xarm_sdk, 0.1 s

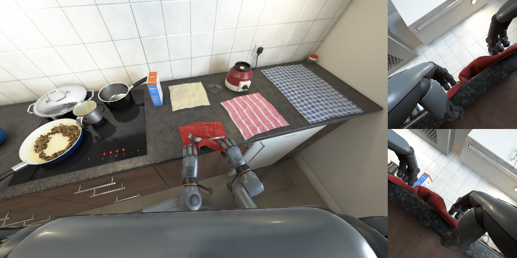R 434 -161 896, 76 31 -57, 54 21 82, 48, tips 17 15 124, 26 79 125, 6 80 125, -16 80 121. L 405 -3 897, 82 3 -57, -57 -1 -82, 49, tips 17 -13 123, 26 -79 124, 6 -79 125, -15 -79 121. Base. Head -2 55. Camera 122 -2 1521, 57 -2 -82, -3 -100 0
right.set_servo_cartesian([434.4, -160.5, 896.3, 125.1, -0.5, 112.0])
right.set_gripper_position(426)
right.move_thumb(17.0, 14.6, 124.1)
right.move_index(26.4, 78.8, 124.9)
right.move_middle(5.6, 79.6, 124.7)
right.move_ring(-15.5, 79.5, 121.2)
left.set_servo_cartesian([405.0, -3.0, 897.1, -124.8, 0.2, -88.3])
left.set_gripper_position(436)
left.move_thumb(17.0, -13.5, 123.4)
left.move_index(26.5, -79.1, 124.4)
left.move_middle(5.6, -79.3, 124.6)
left.move_ring(-15.5, -79.4, 121.1)
base.move(0.0, 0.0, 0.0)
head.move(-1.9, 55.1)

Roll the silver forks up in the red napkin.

right.set_servo_cartesian([432.4, -160.5, 899.2, 125.1, -0.5, 112.0])
right.set_gripper_position(374)
right.move_thumb(17.0, 20.6, 123.1)
right.move_index(26.5, 75.8, 124.9)
right.move_middle(5.6, 77.6, 124.7)
right.move_ring(-15.5, 75.5, 121.2)
left.set_servo_cartesian([404.0, -3.0, 898.0, -124.8, 0.3, -88.3])
left.set_gripper_position(387)
left.move_thumb(17.0, -19.5, 123.4)
left.move_index(26.5, -76.1, 124.4)
left.move_middle(5.6, -78.3, 124.6)
left.move_ring(-15.5, -75.5, 121.2)
